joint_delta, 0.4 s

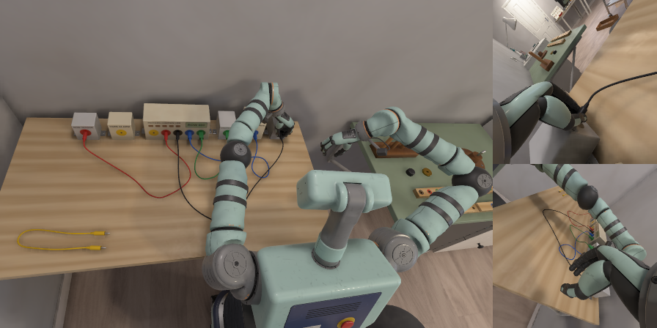R joints 146 90 -99 115 -64 71 133, 486 -164 963, 0 0 -100, 24 97 1, 26, tips 13 20 104, 18 59 105, 4 59 105. L joints 121 21 -82 31 -73 96 80, 660 -59 848, -1 0 -100, 25 97 -1, 5, tips 15 -30 104, 14 -49 105, 3 -47 105. Torso joints 66. Base. Camera 2 339 1653, 53 -24 -81, -15 -97 19

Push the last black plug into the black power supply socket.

R500499500499500500499501t500499500i500500500 L500496498487498504492495t500501500i500500500m499500500 B500500500
